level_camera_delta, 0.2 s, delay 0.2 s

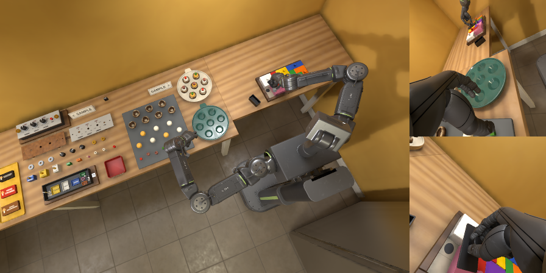R 361 1238 694, 1 100 4, -31 -3 95, 7, tips 12 29 105, 18 48 105, 3 49 105, -7 27 56, -16 28 53. L -133 1202 325, 0 100 0, -62 0 -78, 53, tips 13 -7 105, 18 -73 106, 3 -73 105, -7 -28 56, -16 -28 52. Base. Camera 2175, -5 96 28, 100 5 0

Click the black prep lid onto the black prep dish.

R410530441500482501493t501509498i500494498m500498499r500500500l501500500 L500500500500500500501t500500500m500500500r500501501l501500501 B500500500
